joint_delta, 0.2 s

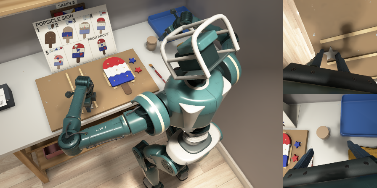R joints 59 57 -42 122 -117 96 45, 479 -256 160, 50 5 -87, 9 -100 0, 110. L joints 63 76 -69 118 -98 89 94, 376 345 36, 0 0 -100, 80 -60 0, 39. Torso joints 363. Base. Camera -318 565 1158, 44 -36 -82, -59 -81 4

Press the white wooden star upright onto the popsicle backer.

L501500501501501501501490 B500500500
